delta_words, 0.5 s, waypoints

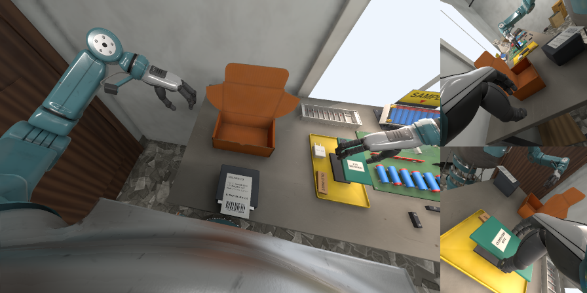R 427 419 202, 0 100 0, -98 0 21, 69, tips 15 6 124, 21 89 126, 4 89 125. L -128 353 363, 21 98 0, -98 21 2, 46, tips 15 -16 124, 21 -77 125, 4 -78 125. Base. Camera 1304, 0 86 51, 100 0 0

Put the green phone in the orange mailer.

R left 42 up 23 away 5 tipnear 5 cw 35 tipright 1 close 15t501522498i500486500m500492499 L right 0 close 1t500500500i500499500m500499500 B500500500
